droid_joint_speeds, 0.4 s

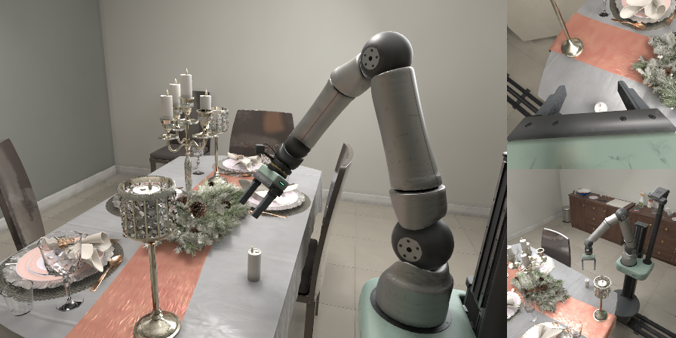R joints 33 15 -9 123 59 52 -122, 457 -179 258, 52 40 -76, 61 -80 0, 90. Torso joints 524. Base. Camera 209 733 680, 24 -92 -31, -97 -26 2

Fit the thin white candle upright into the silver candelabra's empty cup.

[0.36, 0.60, -0.08, -0.10, 0.25, 0.36, -0.97, 0.18, 0.000, 0.000, 0.000, 0.000]
